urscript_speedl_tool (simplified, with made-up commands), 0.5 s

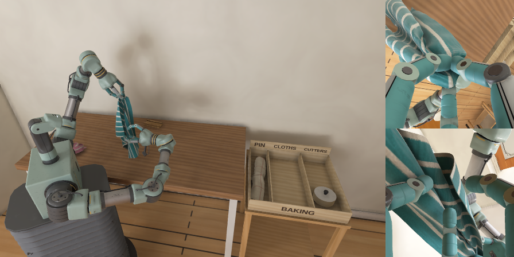R -374 773 1118, -94 0 34, -17 -87 -47, 43, tips 0 -30 147, 25 14 146, -26 15 146. L -389 570 1178, 43 88 20, 49 -41 77, 0, tips 0 8 146, 7 -1 145, -8 -6 147. Base. Camera 1880, -1 55 83, 100 2 0

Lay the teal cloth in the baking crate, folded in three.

right: speedl(in_tool([0.010, 0.005, 0.056, 0.00, 0.00, 0.00]), a=5)
right: rq_move(174)
right: set_thumb([0.000, 0.000, 0.000])
right: set_index([0.000, 0.000, 0.000])
right: set_middle([0.000, 0.000, 0.000])
left: speedl(in_tool([-0.001, 0.000, -0.001, 0.00, 0.00, 0.00]), a=5)
left: rq_move(247)
left: set_thumb([0.000, 0.000, 0.000])
left: set_index([0.000, 0.000, 0.000])
left: set_middle([0.000, 0.000, 0.000])
set_base([0.000, 0.000, 0.000])
